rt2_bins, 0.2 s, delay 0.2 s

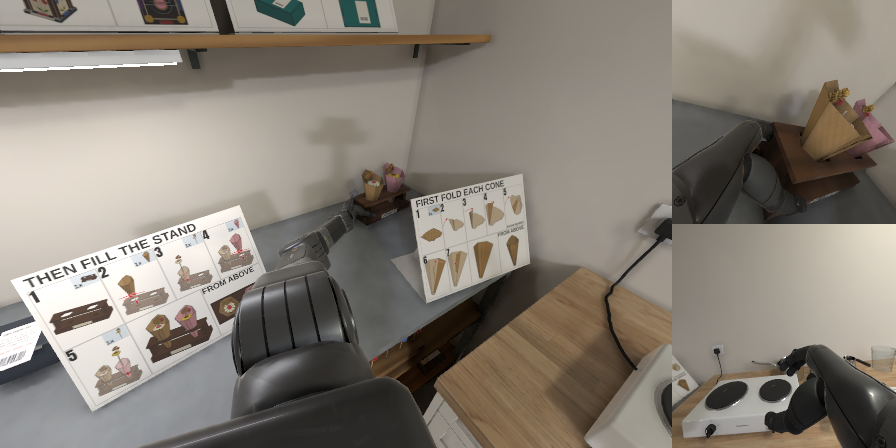R 380 -336 374, 35 74 -58, 91 -10 41, 63, tips 15 8 125, 24 85 125, 6 85 125, -10 41 66, -22 39 60. L 345 898 50, 87 27 -40, 30 -96 0, 86, tips 15 3 124, 23 -101 124, 7 -96 125, -10 -40 66, -22 -39 59. Base. Head 75 36. Camera 14 87 615, 20 78 -59, 97 -25 -1

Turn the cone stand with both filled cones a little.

0 128 128 128 128 128 128 89 128 128 128 128 128 128 128 128 128 128 128 128 128 128 128 123 128 128 127 128 134 31 128 128 128 128 128 128 128 128 128 128 128 128 128 128 128 128 128 128 128 128
